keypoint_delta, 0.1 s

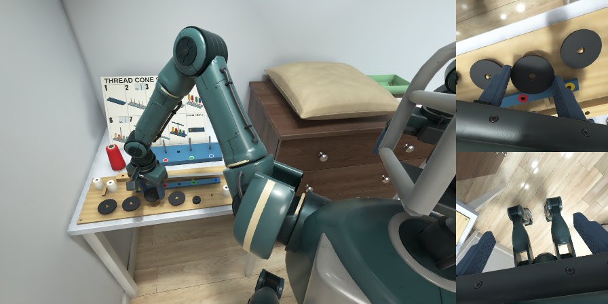R 446 353 400, 0 100 0, 87 0 -50, 110. L -224 598 466, 0 100 1, -94 0 33, 57. Base. Camera 1417, 3 66 75, 100 -4 0

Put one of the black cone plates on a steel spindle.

R500500500 L498469531506500498495500502 B500500500
